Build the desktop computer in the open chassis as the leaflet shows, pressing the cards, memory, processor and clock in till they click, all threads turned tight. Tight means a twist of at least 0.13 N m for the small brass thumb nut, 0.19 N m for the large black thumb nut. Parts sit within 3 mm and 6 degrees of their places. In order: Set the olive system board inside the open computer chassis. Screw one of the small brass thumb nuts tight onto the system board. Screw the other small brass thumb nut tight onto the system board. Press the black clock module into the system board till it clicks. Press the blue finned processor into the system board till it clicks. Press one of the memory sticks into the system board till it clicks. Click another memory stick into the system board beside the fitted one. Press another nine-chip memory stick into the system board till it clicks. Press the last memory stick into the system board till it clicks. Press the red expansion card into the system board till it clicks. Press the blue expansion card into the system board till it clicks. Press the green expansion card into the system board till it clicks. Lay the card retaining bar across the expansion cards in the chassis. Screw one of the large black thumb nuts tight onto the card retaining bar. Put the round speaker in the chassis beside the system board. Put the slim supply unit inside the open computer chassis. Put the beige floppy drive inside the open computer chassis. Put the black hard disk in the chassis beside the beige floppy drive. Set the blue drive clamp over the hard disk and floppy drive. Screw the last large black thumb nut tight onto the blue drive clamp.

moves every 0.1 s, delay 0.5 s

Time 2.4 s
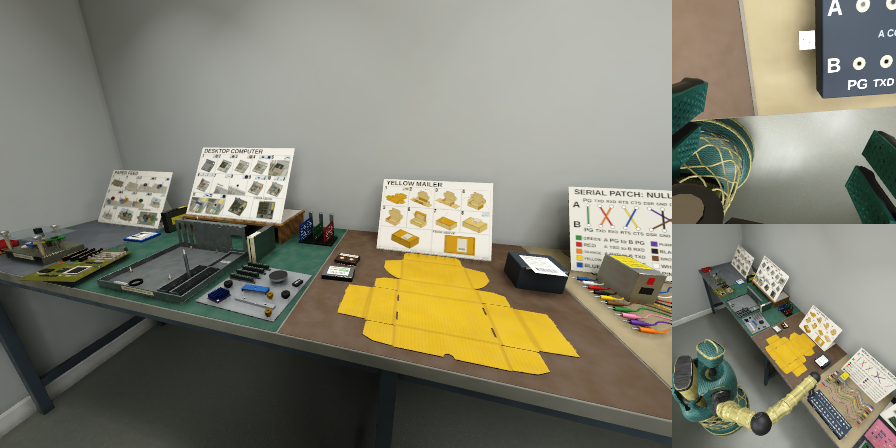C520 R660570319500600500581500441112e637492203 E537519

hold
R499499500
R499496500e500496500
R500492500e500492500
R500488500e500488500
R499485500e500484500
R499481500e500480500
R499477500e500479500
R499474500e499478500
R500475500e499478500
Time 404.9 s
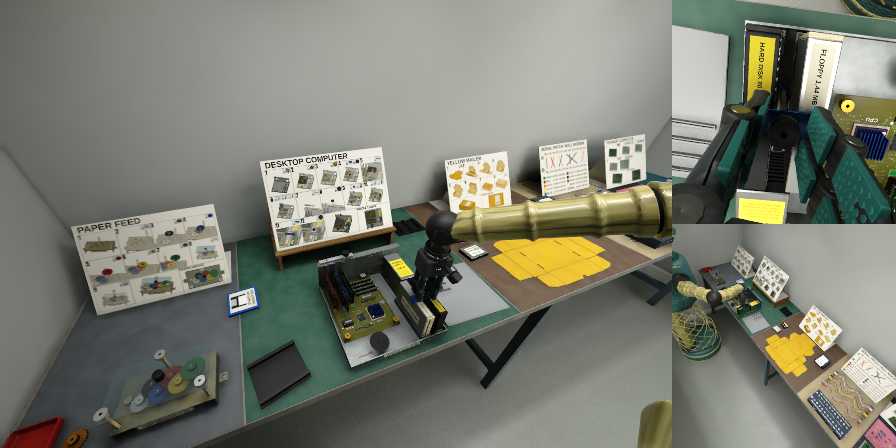C536 R564647369500600500404500474032e655538309 E490535

hold
hold
R500499500500522500500e500500500
R500499500500543500500
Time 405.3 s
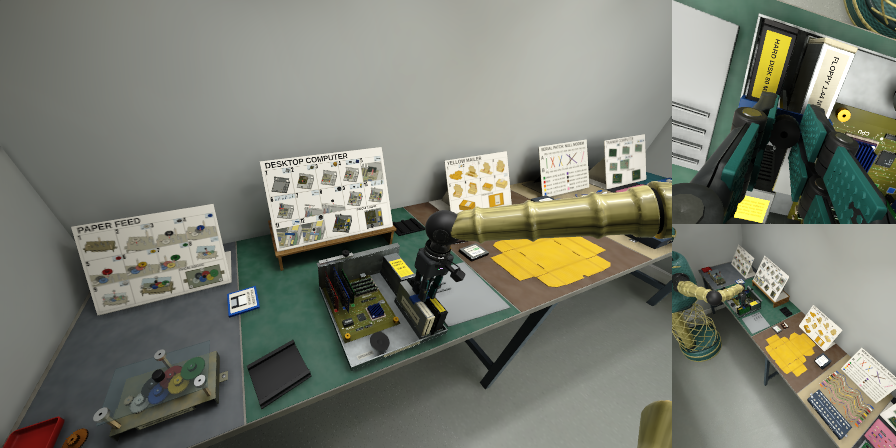C536 R564647369500600500407499465021e655538309 E490535

R500499500500551500500e499498500
R500499500500551500500
R499499500500551500500
R500499500500552500500e487476503
R500499500500552500500
R500499500500551500500e492486501
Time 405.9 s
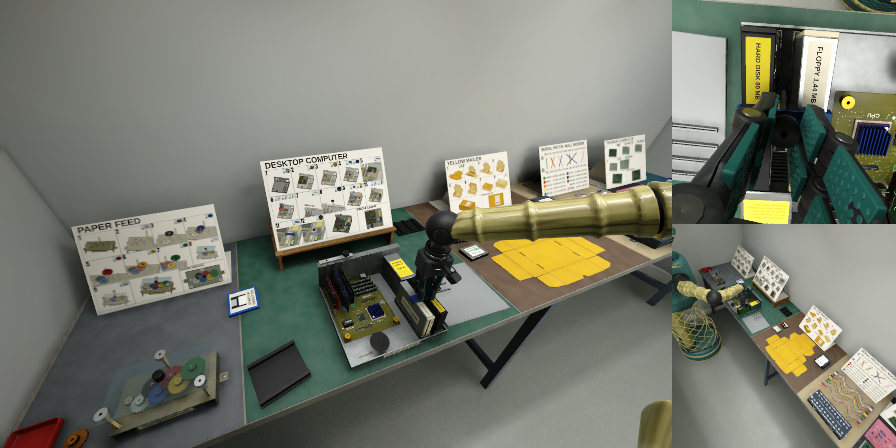C536 R564647369500600500400500495021e655537310 E490535

R500499500500551500500
R500499500500551500500e493490502
R500499500500551499500e494492502
R500499500500551500500
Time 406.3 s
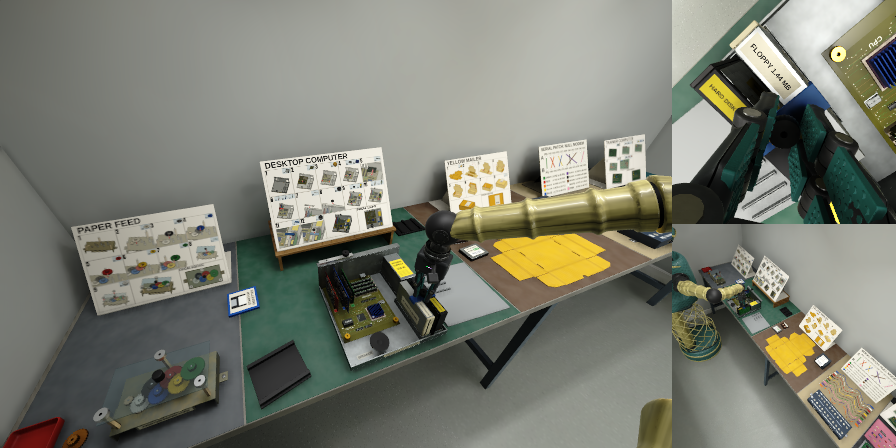C536 R564647369500600500425500567021e652532310 E490535

R500499500500551500500e492489502
R500499500500551500500
R500499500499551500500e491488502
R500499500499551500500e491489502
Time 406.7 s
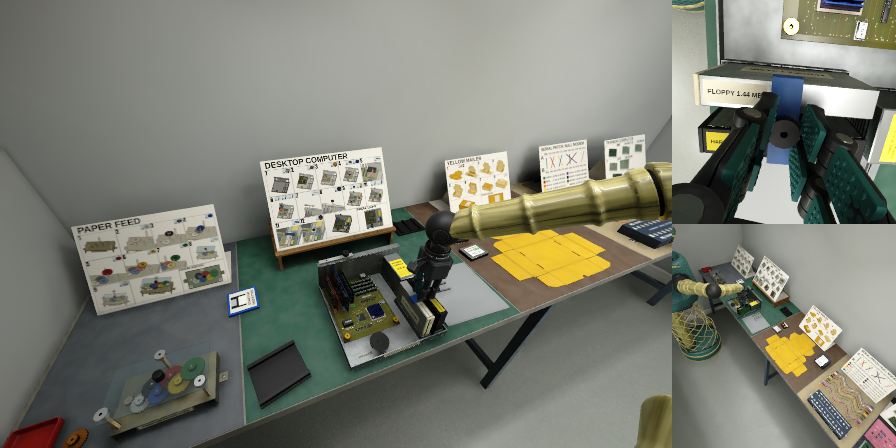C536 R564647369500600500493500600021e649527311 E490535

R500499500499551500500e490488502
R500499500499552500500e489487502
R500499500499552500500e488486502
R500499500499553500500e487484503
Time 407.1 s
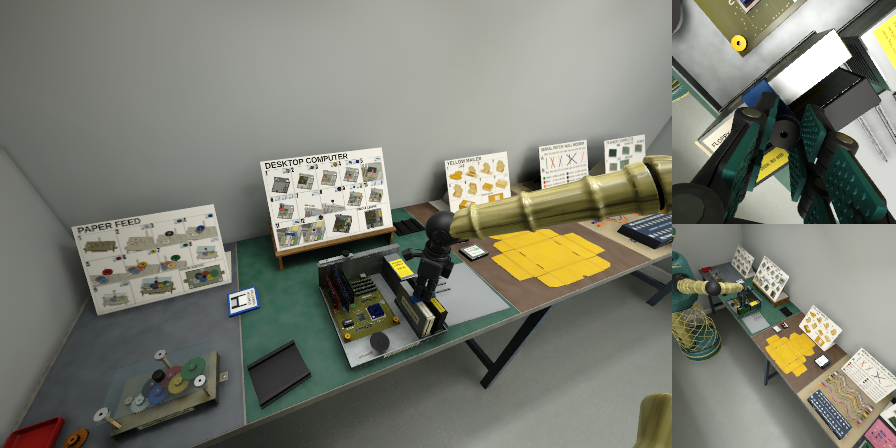C536 R564647369500600500565500576021e645522312 E490535

R500499500499553500500e485483503
R500499500499553500500e483482503
R500499500500553500500e481481503
R499499500500554500500
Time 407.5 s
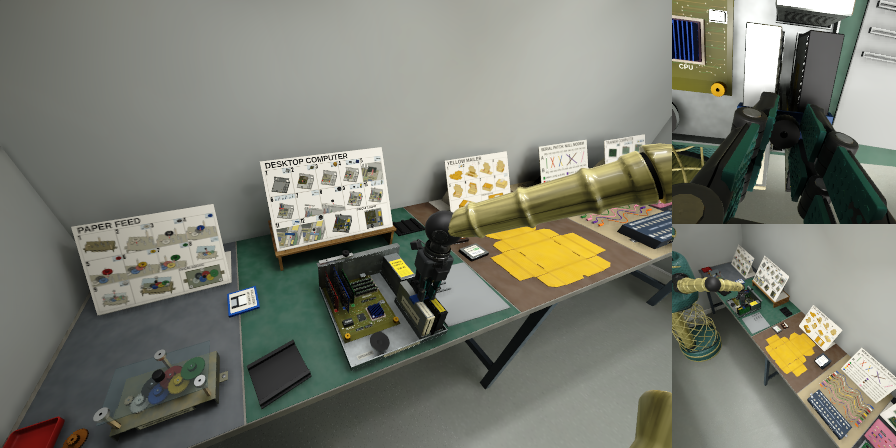C536 R564647369500600500600500509021e641516312 E490535

R500499500500554500500e475478503
R499499500500554500500e474479503
R500499500500553500500
R500499500500535500500e479484503
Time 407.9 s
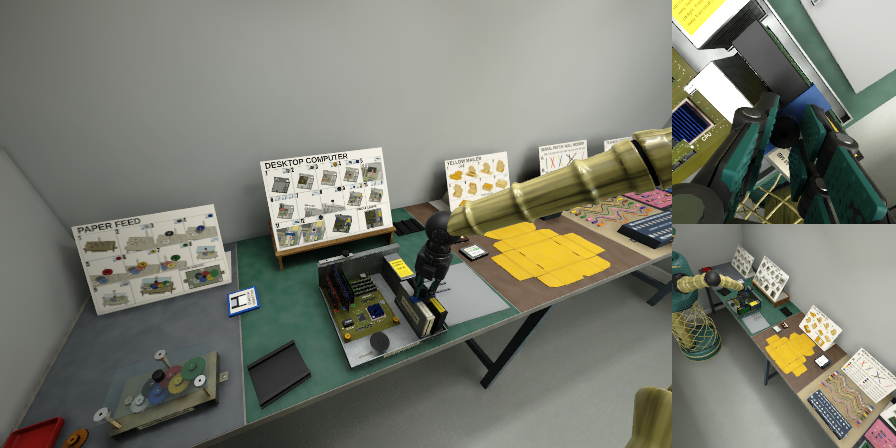C536 R564647369500600500576500435021e634509314 E490535

R499499500500513500500
hold
hold
hold
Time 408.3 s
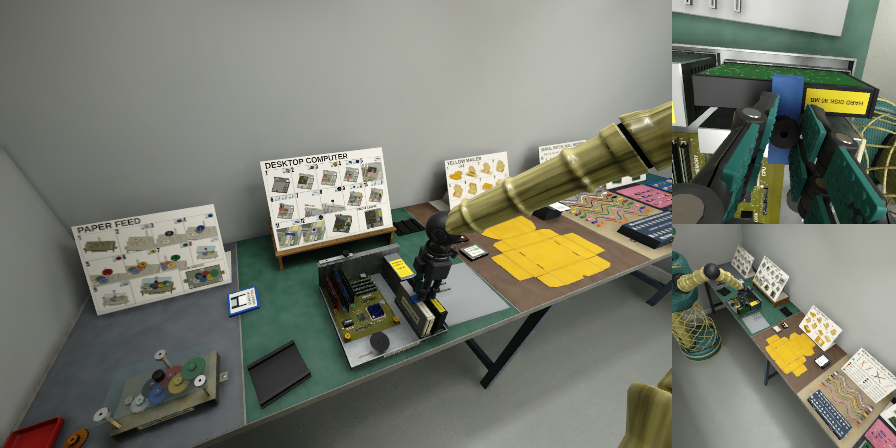C536 R564647369500600500505500400021e624500315 E490535

hold
R498498500
hold
hold
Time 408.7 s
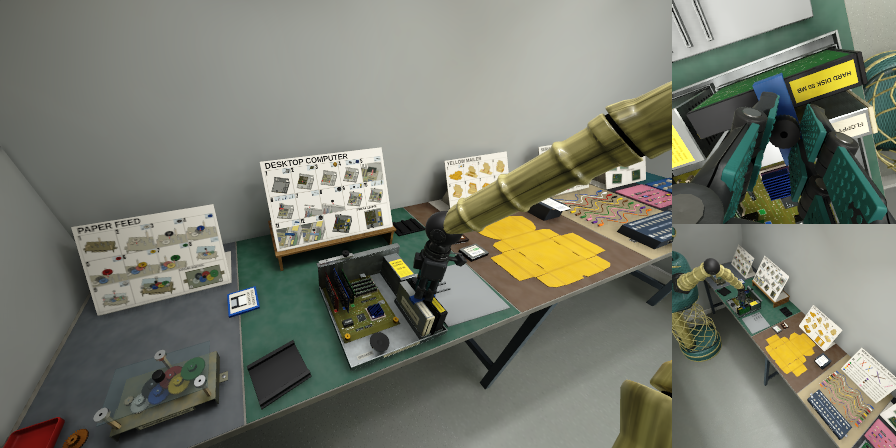C536 R564647369499600500474500404021e618496316 E490535

R498498501500500500511
hold
hold
hold
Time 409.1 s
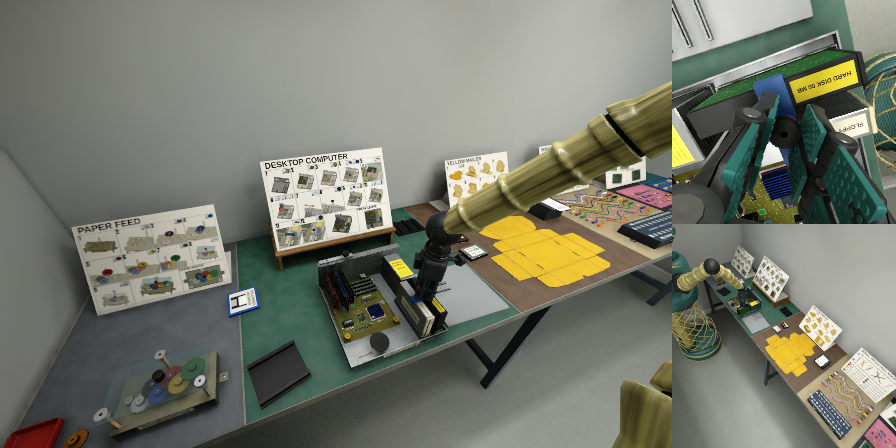C536 R564647369499600500474500404021e618496316 E490535

R500500499500489500500
R500500499500467500500e521516496
R500500499500451500500e531524495
R501500500500446500500e530525496
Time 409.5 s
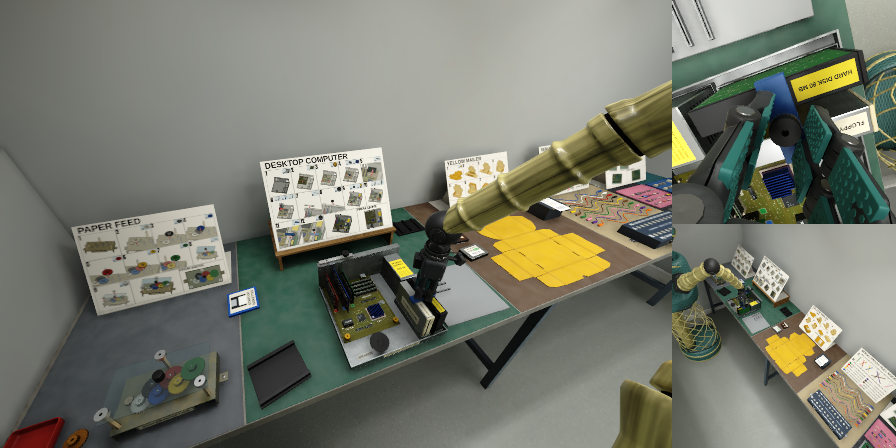C536 R564647370499600500473500404033e618496316 E490535

R500500500500446500500e526522497
R499500500500446500500e522521497
R499499500500447500500e520520497
R500500499500447500500e518519497
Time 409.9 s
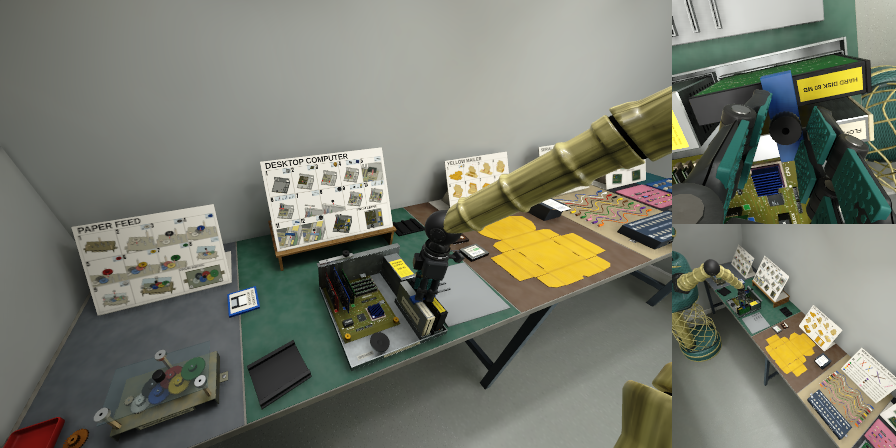C536 R564647370499600500496500400032e622498315 E490535

R500500499500447500500e516518497
R499500500500447500500e514517498
R499499500501448500500
R499499500500449500500e511514498
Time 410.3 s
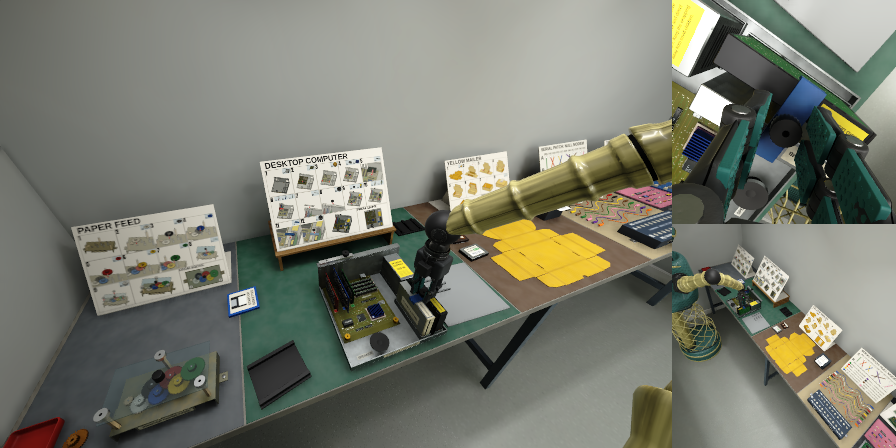C536 R564647370500600499570500429032e634508313 E490535

R499500499500449500500
R500500500500449500500e510513498
R500500500500449500500
R499500500500449500500e508512499
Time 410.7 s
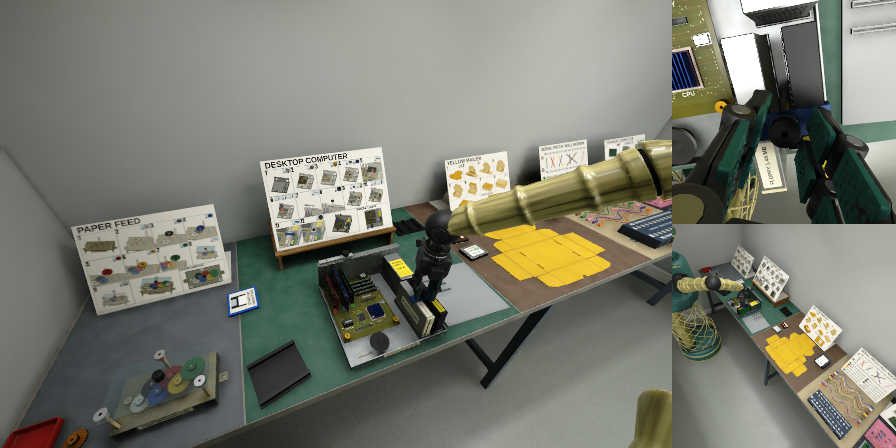C536 R564647369500600499600500501032e641516312 E490535

R499500499500449500500
R499500499501449500500e507511498
R499499500501449500500
R500500500500449500500e507510498
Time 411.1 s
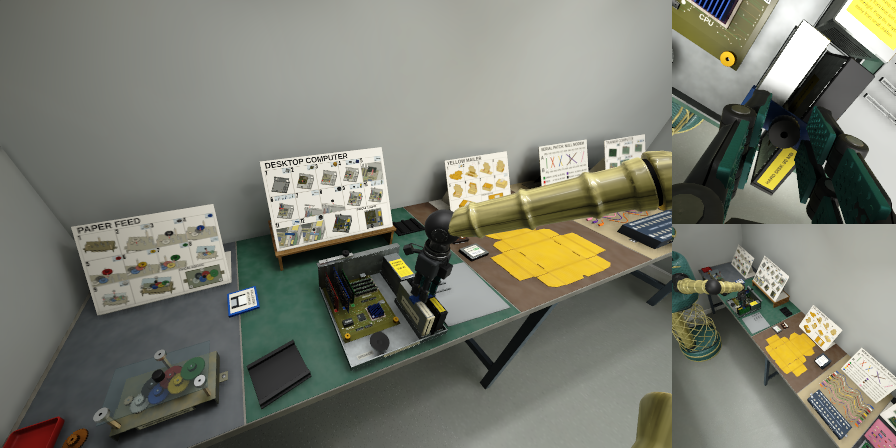C536 R564647369500600499571500571032e645522312 E490535

R500499500500449500500
R499500500500449500500e506509499
R499500500500449500500
R500500500500449500500e504508499
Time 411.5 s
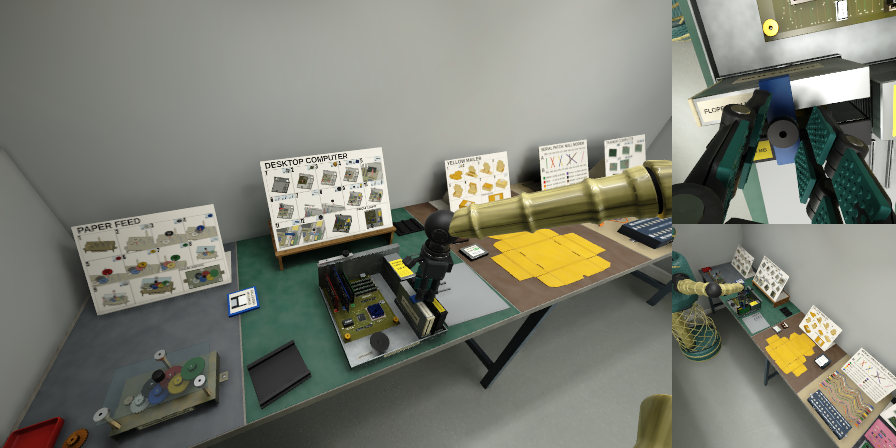C536 R564647369500600500501500600032e648527311 E490535

R500499499500449500500
R499499499500449500500e505508498
R499499500500449500500
R499500500500457500468
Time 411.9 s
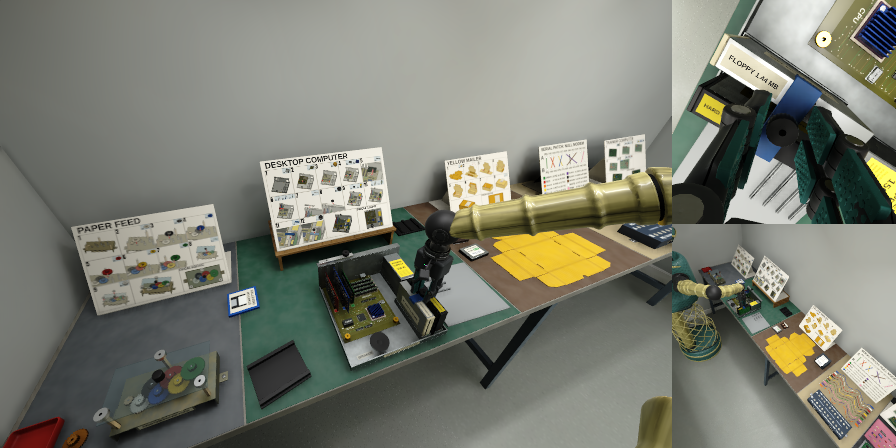C536 R564647369500600500431500573032e651531311 E490535

R499500500500477500500e503504499
R500500500500493500500
hold
hold
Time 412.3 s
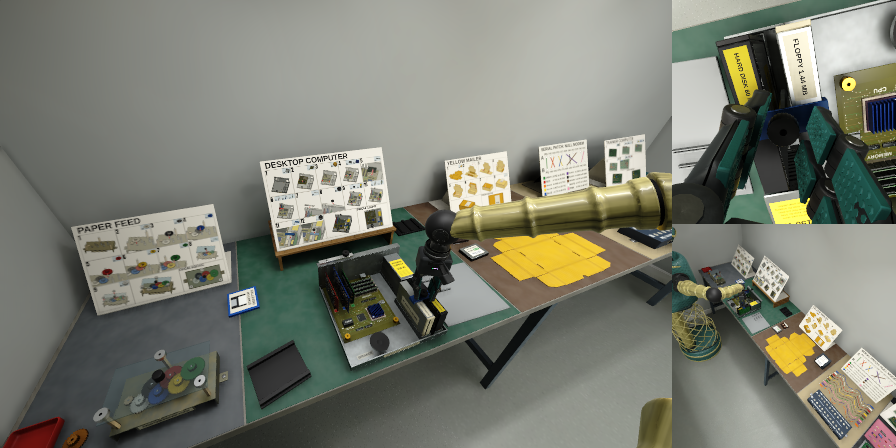C536 R564647369500600500400500504032e653534310 E490535

hold
hold
hold
R499500500500522500500e489479503
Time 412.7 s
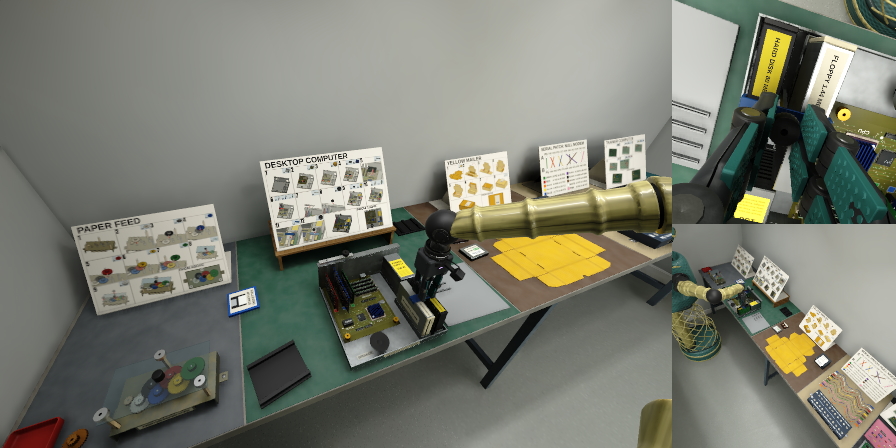C536 R564647370500600500407500464022e654535310 E490535

R499500500500543500500
R499500500500551500500
R499500500500551500500e493490501
R499500500500552500500e493491502
R498500500500552500500e493490502
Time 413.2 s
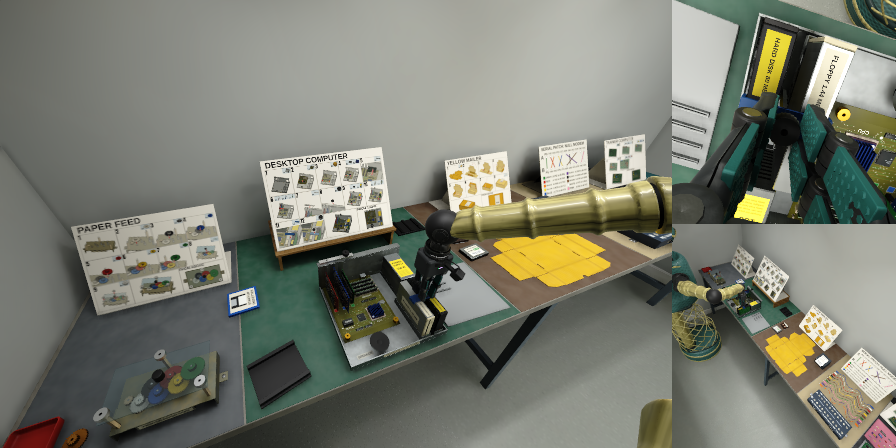C536 R564647370500600500405499468021e653535310 E490535

R498500500500551500500e492489502
R498500500500551500500e492489502
R498500500500551500500
R498500500500551500500e490487503
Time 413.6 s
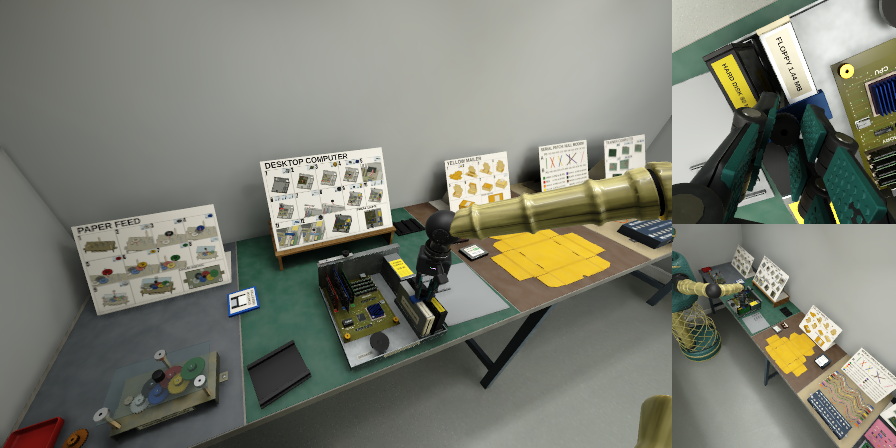C536 R564647370500600500409500542021e649527311 E490535

R498500500500552500500e490488503
R498500500500552500500
R498500501500553500500e486485503
R498499501500553500500
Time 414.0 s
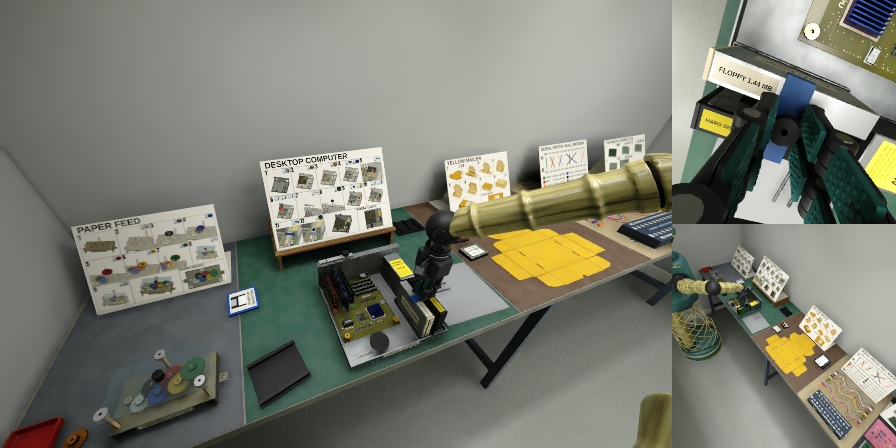C536 R564647370500600500465500594021e646522311 E490535

R498499501500553500500e484484504
R498499501500554500500
R498499501500554500500e480481504
R498499501500554500500
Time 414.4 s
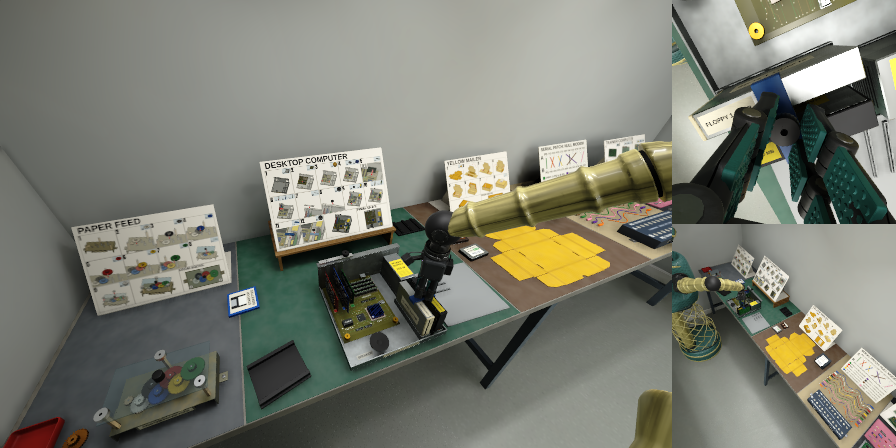C536 R564647369500600500540500591021e641516312 E490535

R498499501500555500500e476479504
R498499501500555500500
R498499501500557500500e468477505
R498500501500558500500
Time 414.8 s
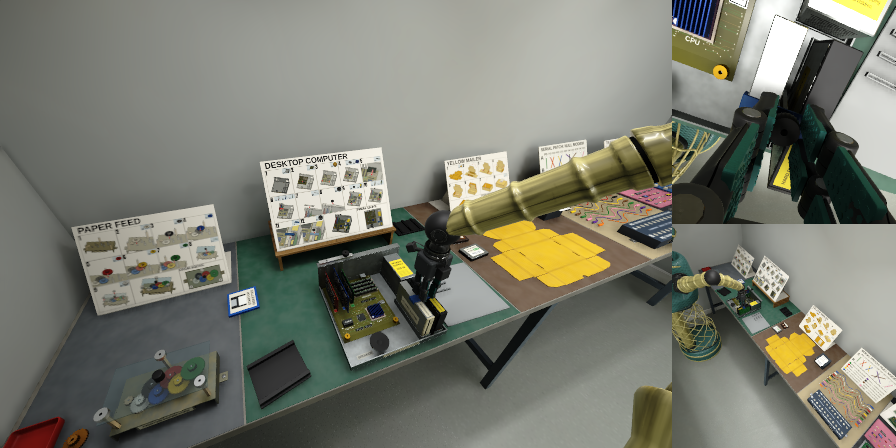C536 R564647369500600500594500534021e633509314 E490535

R498500501500559500500e459475505
R498500501500559500500
R499500501500559500500e454478506
R499500501500557500500
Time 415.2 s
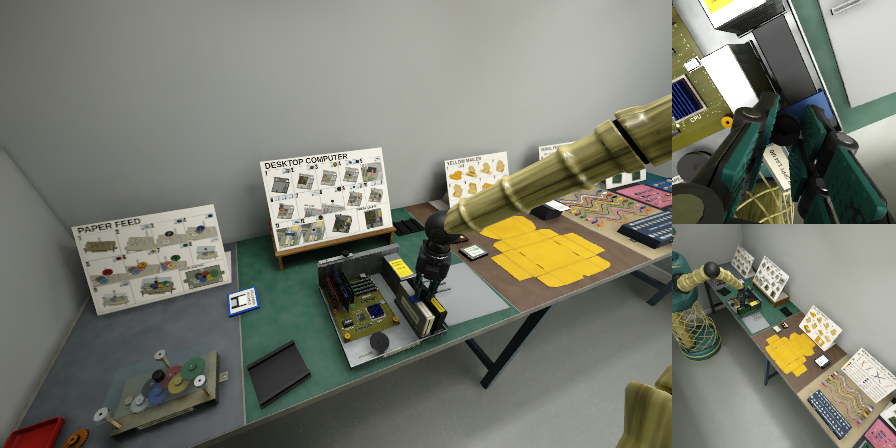C536 R564647369500600499589500454021e623499315 E490535

R499499501500539499500e467487504
R499499500500516499500
hold
R499499500
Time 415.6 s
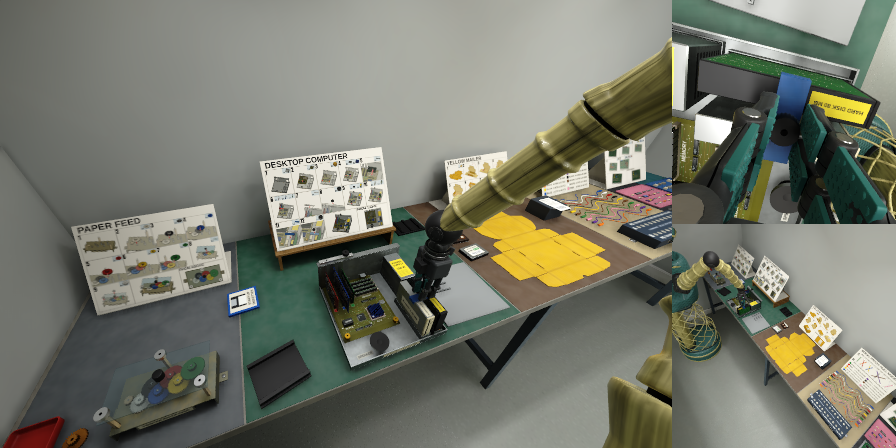C536 R564647369499600499520499402021e606489317 E490535

R499499500500499500511
hold
R499500500
R500500500500500500500
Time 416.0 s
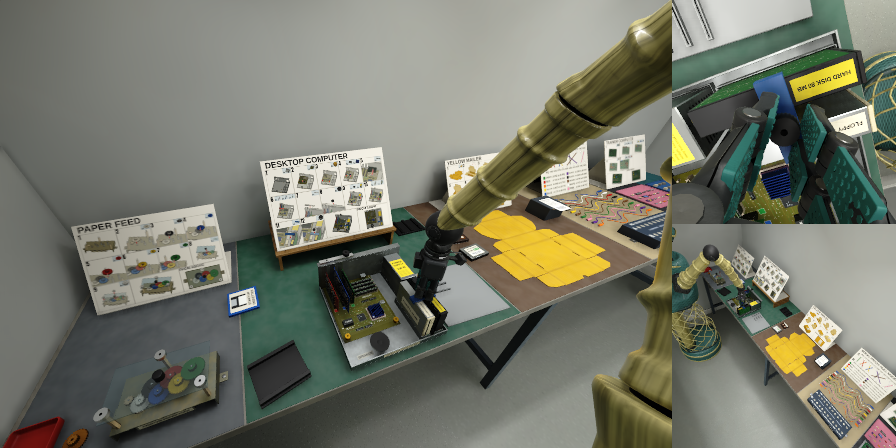C536 R564647369500600500473500404021e593484318 E490535

R500500500500499500500
R499500499500480500500
R499500499500456500500e535514496
R500500500500444500500
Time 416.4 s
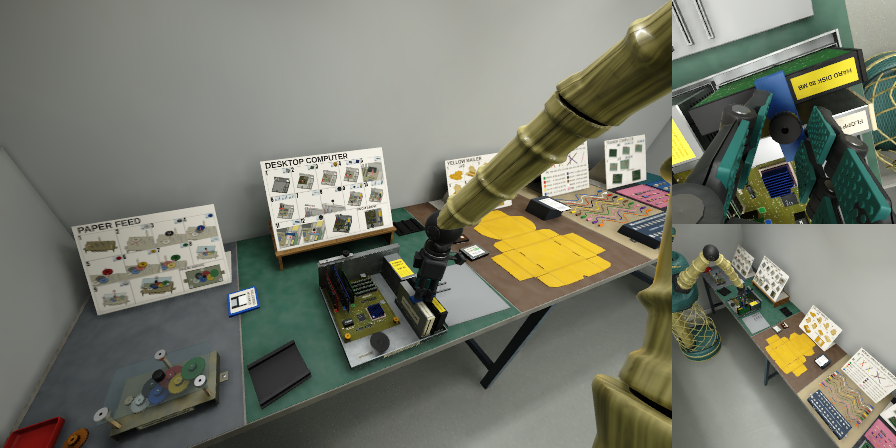C536 R564647369500600500474500403032e593484318 E490535

R502500500500442500500e548523494
R500500500500442500500
R499500500500442500500e542527495
R499500500500442500500
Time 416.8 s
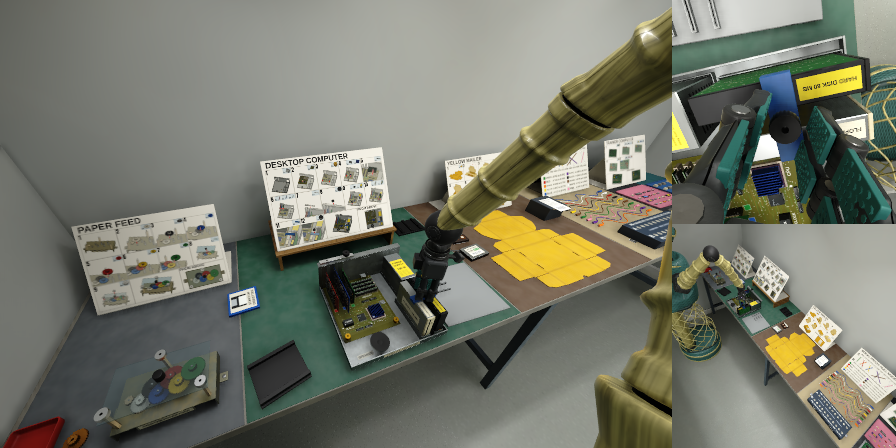C536 R564647369500600499495499400032e596484318 E490535

R500500500500443500500e534525495
R499500500500445500500
R499500499500446500500e525522496
R499499499500447500500
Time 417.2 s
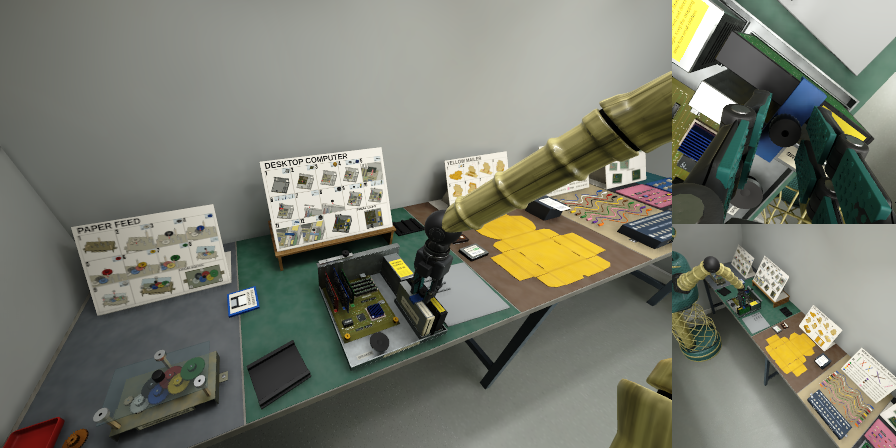C536 R564647369500600499574500433032e615494316 E490535

R500500500500447500500e520520496
R499500500500447500500
R499500500500447500500e517518497
R499499500500447500500
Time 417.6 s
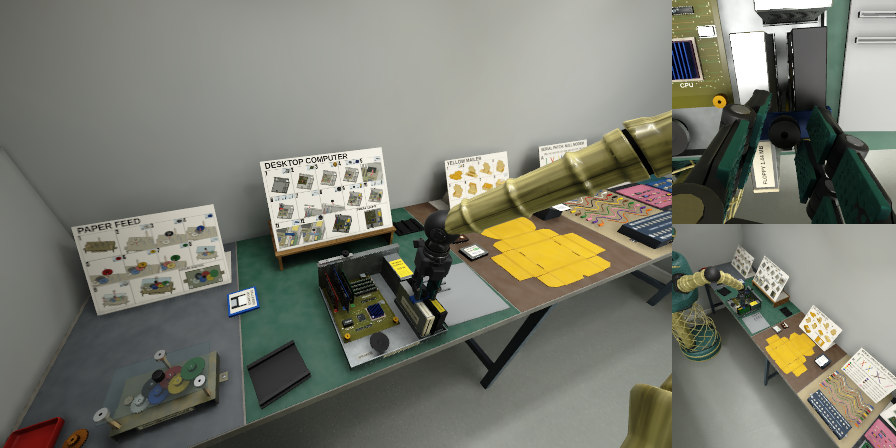C536 R564647370500600499599500511032e629505314 E490535

R500500499500448500500e514516497
R500500499500448500500
R499500500500448500500e512514497
R499499500500449500500
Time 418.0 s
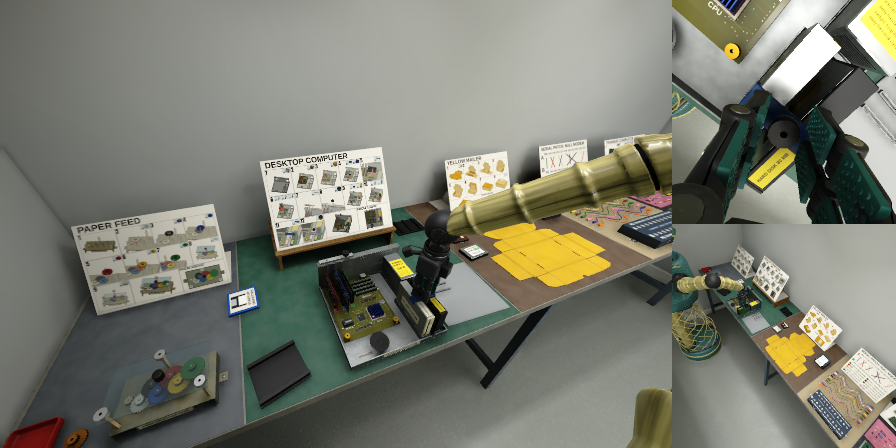C536 R564647369500600500561500580032e638513313 E490535

R500500500500449500500e509512498
R499500500500449500500
R499500499500449500500e508512498
R499499500500449500500
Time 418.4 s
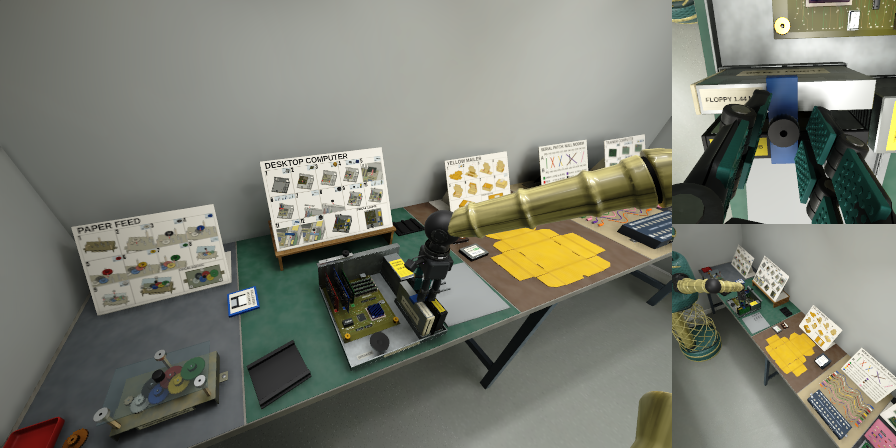C536 R564647369500600500486500599032e643520312 E490535

R500500500500449500500e507510498
R500500500500449500500
R499500499500449500468e507510498
R499500500500463500500
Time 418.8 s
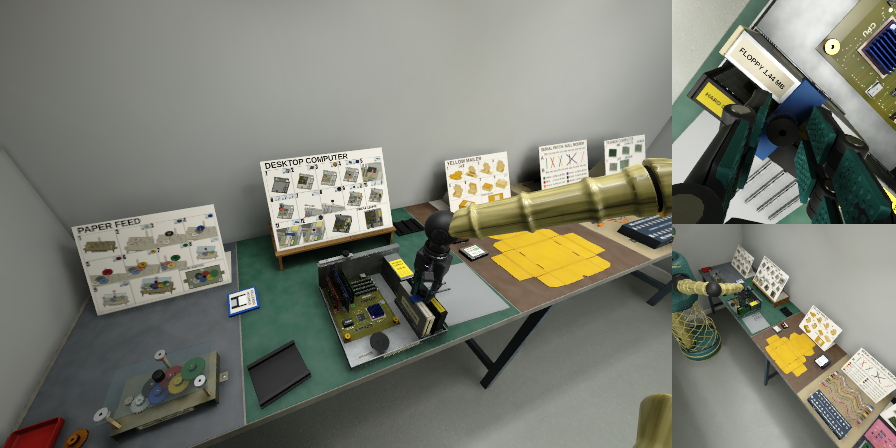C536 R564647370500600500421500561032e647525311 E490535

R500500500500483500500
R499499500
hold
hold
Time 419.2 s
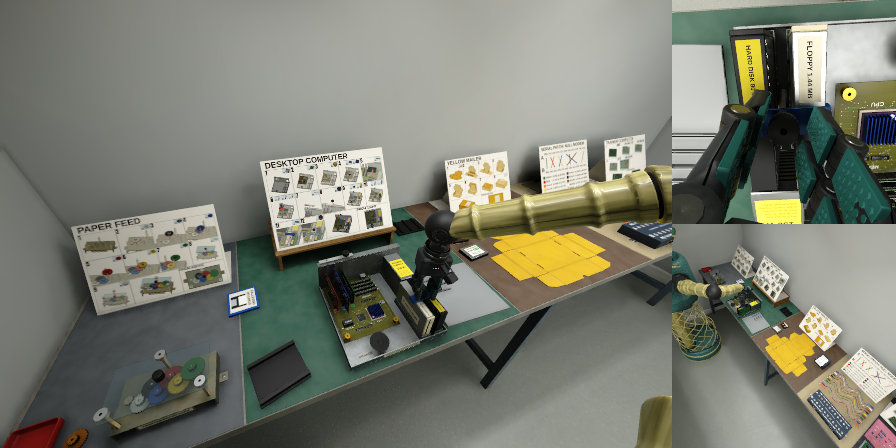C536 R564647370500600500401500488032e650529311 E490535

R499499500500522500500
R499499500500543500500e497493500
R499499500500551500500
R499499500500552500500e495492501
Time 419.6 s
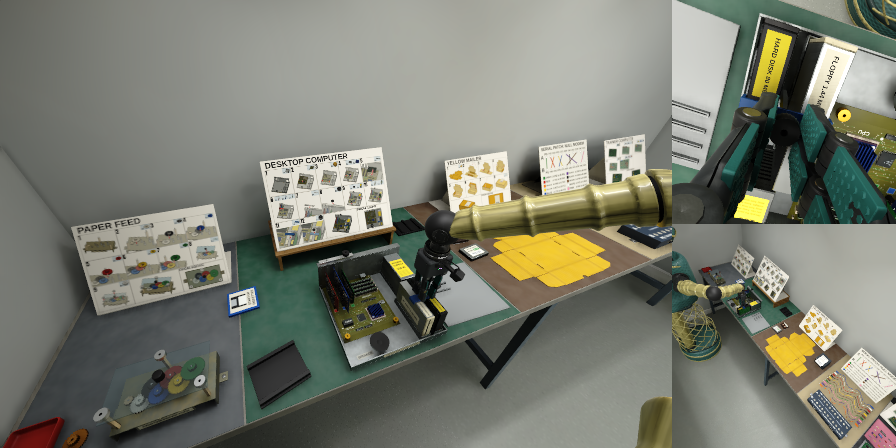C536 R564647369500600500407500464021e651531310 E490535

R499499500500551500500
R498499500500551500500e494490501
R498499500500551500500
R498499500500551500500e493489502
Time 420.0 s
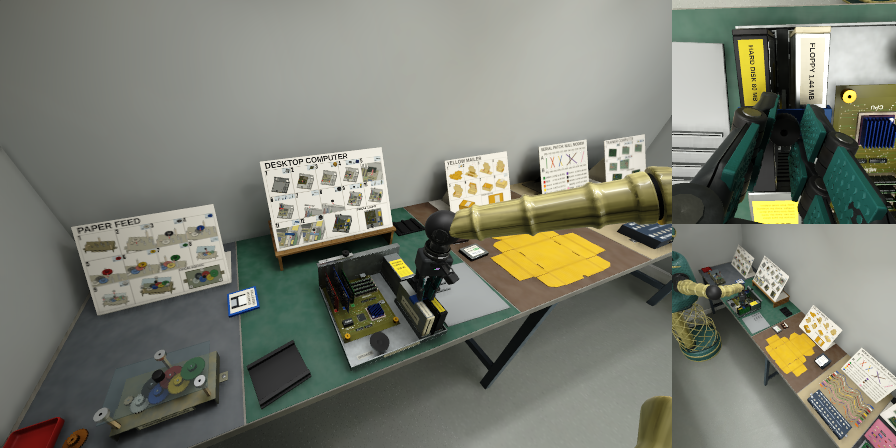C536 R564647369500600500400500505021e650529311 E490535

R498499500500551500500
R498499500500551500500e491488502
R498499500500551500500e491489502
R498499500500551500500
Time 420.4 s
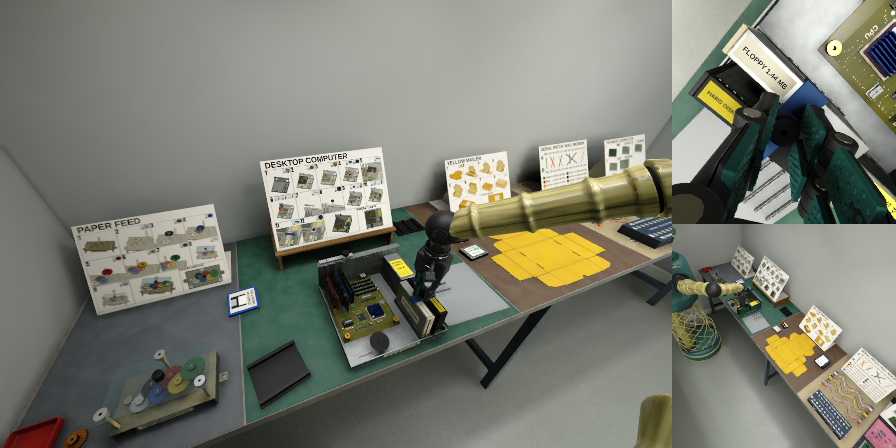C536 R564647369500600500432500574021e647525311 E490535

R498499500500551500500e487485503
R498499501500552500500e488486502
R498499501500553500500
R498499501500553500500e483482504
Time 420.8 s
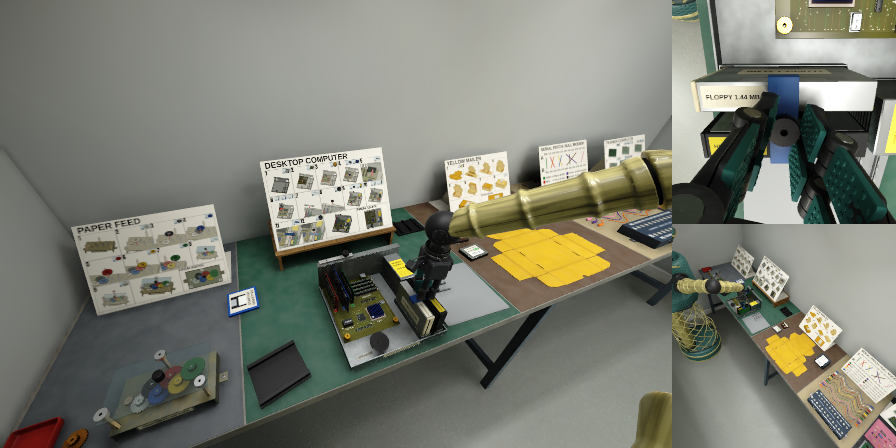C536 R564647369500600500502500600021e644520312 E490535

R498499501500553500500
R498499501500554500500e480481503
R498499501500555500500
R498499501500555500500e474478504
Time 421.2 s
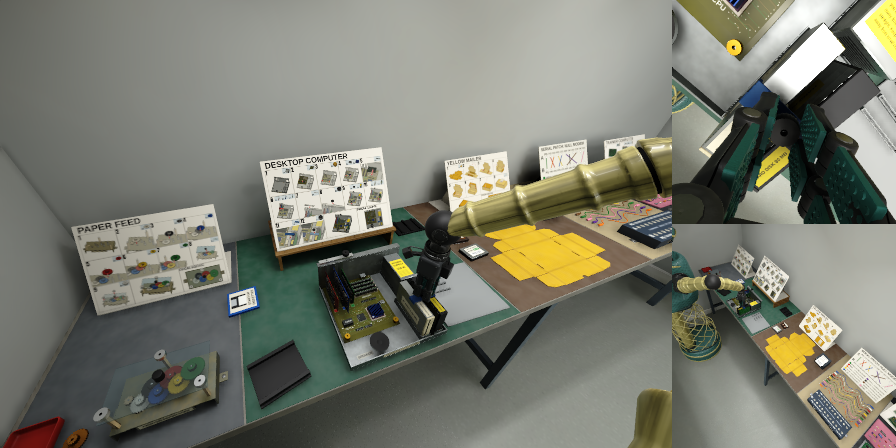C536 R564647369500600500572500569021e639514313 E490535

R498499501500556500500
R498499501500556500500e467476505
R498499501500557500500
R498499501500558500500e459476505
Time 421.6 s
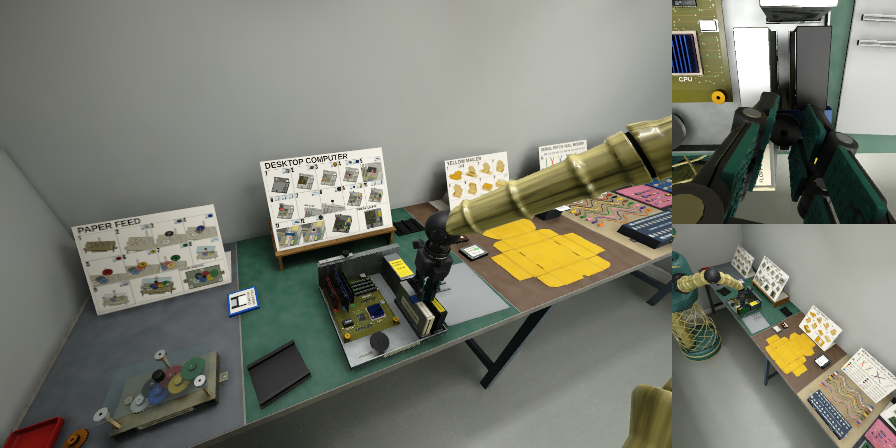C536 R564647369500600500600500496021e631506314 E490535

R498499501500559500500
R498499501500559500500e454478506
R498499501500544500500
R498499501500521500500
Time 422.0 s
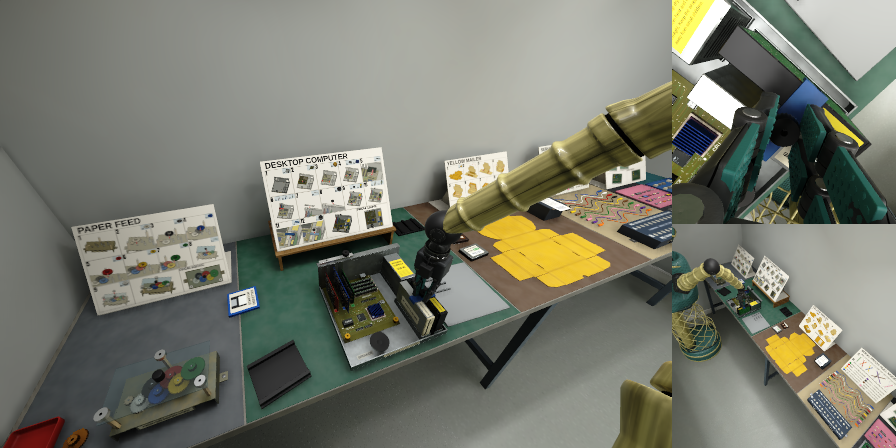C536 R564647369500600499563500423021e618496316 E490535

hold
hold
R498499500500500500511
hold
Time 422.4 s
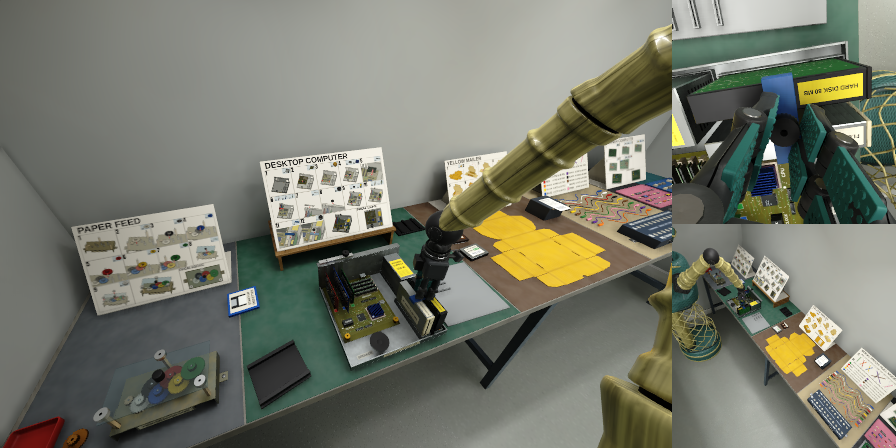C536 R564647369499600500484500401021e600486318 E490535

R498499500
hold
R500500499500494500500
R500500499500473500500e522509497
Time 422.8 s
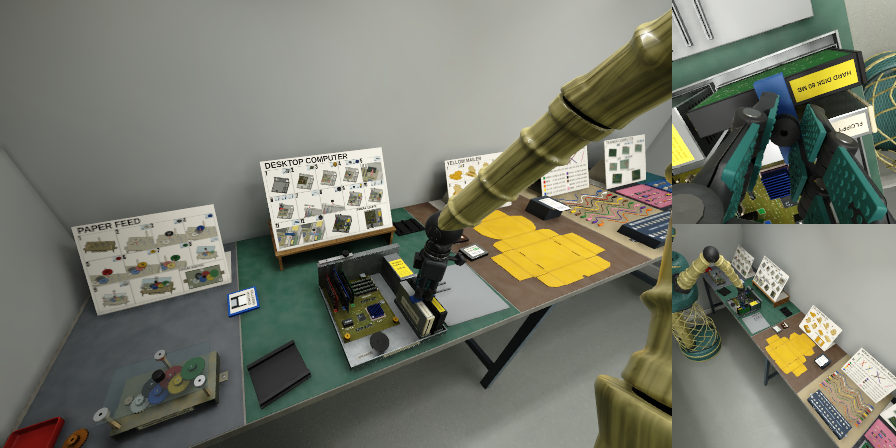C536 R564647369499600500474500403022e595485318 E490535

R499500500500453500500e540517495
R501500500500444500500e546522494
R501500500500443500500e545524494
R499500500500443500500e542526495
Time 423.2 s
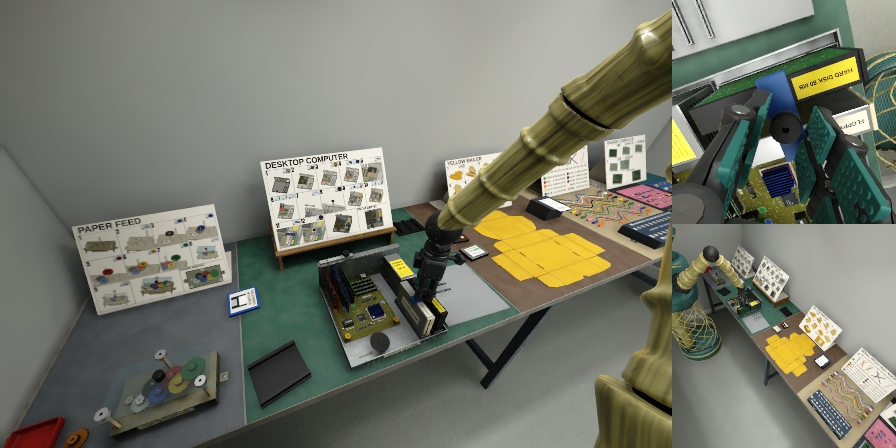C536 R564647370499600500475500403032e595485318 E490535

R499500500500443500500
R499500500500444500500e533525496
R500500500500448500468
R500500500500468500500
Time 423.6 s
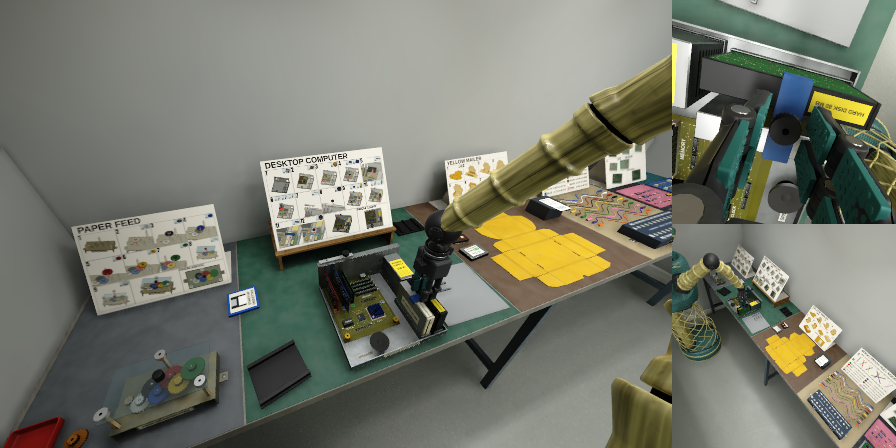C536 R564647369500600499543500410032e609491317 E490535

R499499499500489500500
R498499500
hold
hold
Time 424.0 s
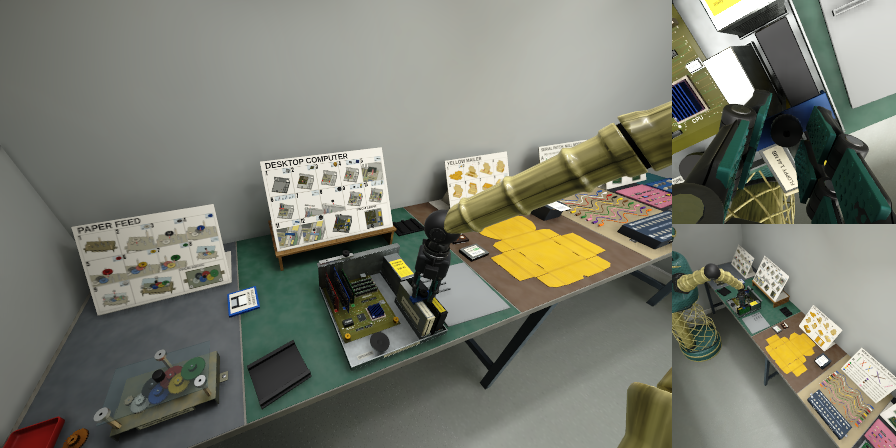C536 R564647370500600499596500473032e626502315 E490535

R499499500501524500500e492492500
R498499500501544500500
R498499500500535500500
hold
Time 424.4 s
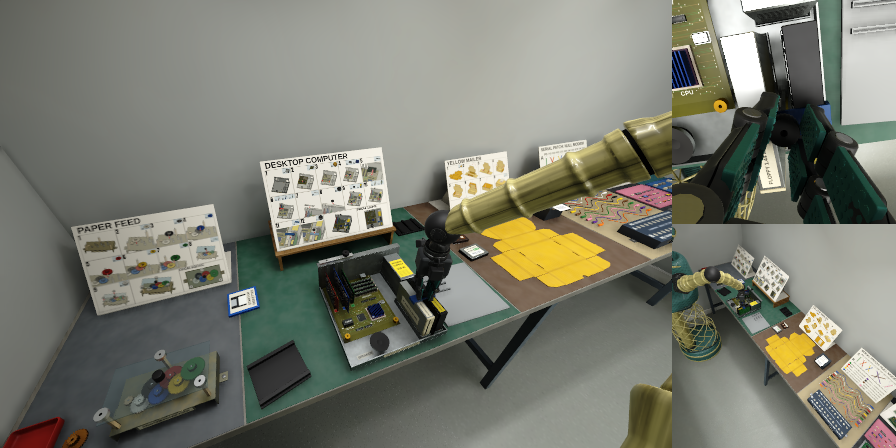C536 R564647369500600499600500492021e629505314 E490535

R499499500500504500500
hold
R498499500500502500512
hold
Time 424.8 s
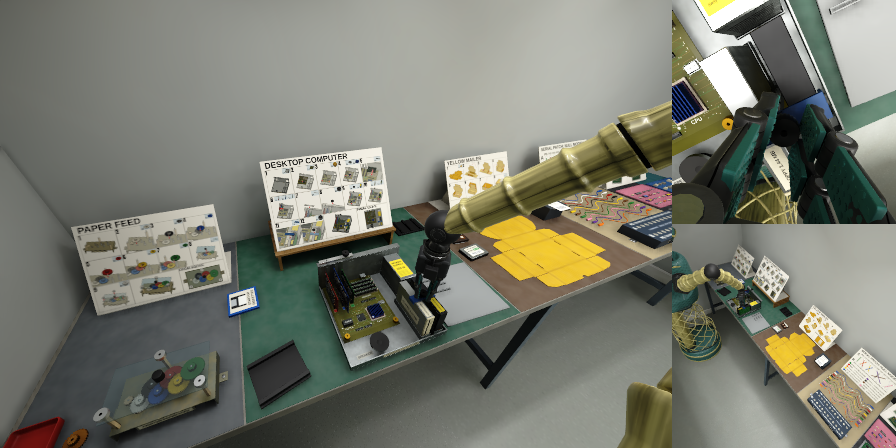C536 R564647369500600499590500456021e625501315 E490535

hold
R500500500500500500500
hold
R500496500
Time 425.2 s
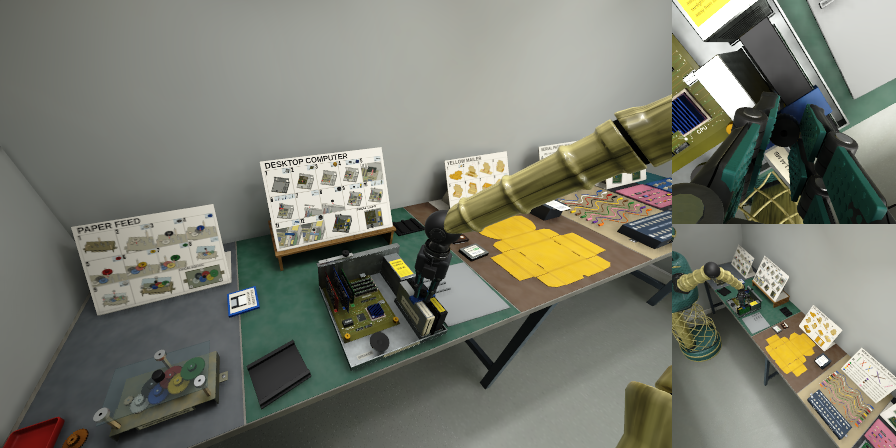C536 R564647369500600499587500451021e623500315 E490535

R499492500e505499494
R499485499e507497490
R500481499e507494487
R500483500
